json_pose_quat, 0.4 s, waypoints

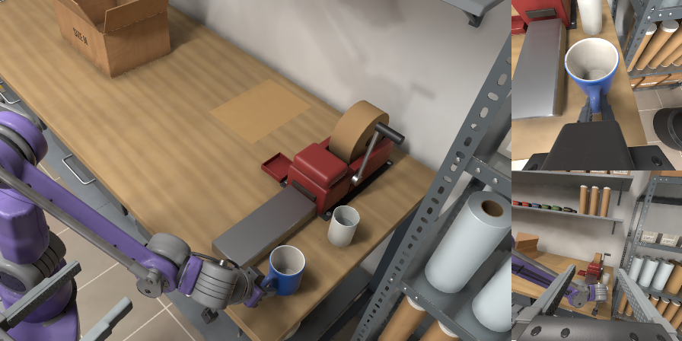R 217 -66 437, 55 83 -7, 83 -55 5, 80. L 460 160 40, 45 42 -79, 68 -73 1, 14. Camera 388 -335 954, 3 68 -73, 100 1 6
{"right": {"position": [0.217, -0.066, 0.437], "rotation": [0.308, -0.636, -0.362, -0.608], "gripper": 0.080}, "left": {"position": [0.460, 0.160, 0.040], "rotation": [0.116, -0.878, -0.349, -0.305], "gripper": 0.014}}

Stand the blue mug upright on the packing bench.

{"left": {"position": [0.461, 0.160, 0.038], "rotation": [0.121, -0.879, -0.348, -0.304], "gripper": 0.040}}
